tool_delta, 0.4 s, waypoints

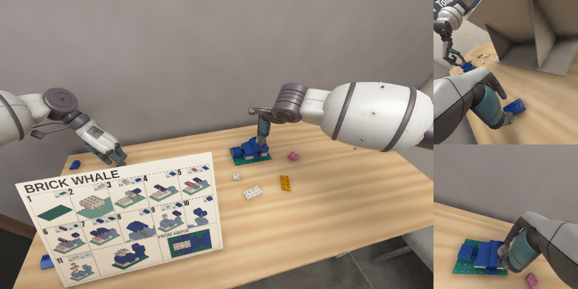R 176 500 522, -7 100 -5, 10 6 99, 19, tips 22 29 153, 23 82 154, 9 56 79. L -385 540 421, 0 100 1, -95 -1 30, 23, tips 21 -28 153, 22 -88 155, 8 -54 93. Base. Head 11 46. Camera 596, 0 72 69, 100 0 0

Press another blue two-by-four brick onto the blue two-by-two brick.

R500499494500500500502t501499500i500501500m500500500 L500500500500500500501t500501501i500500500m500500500 B500500500 E499500
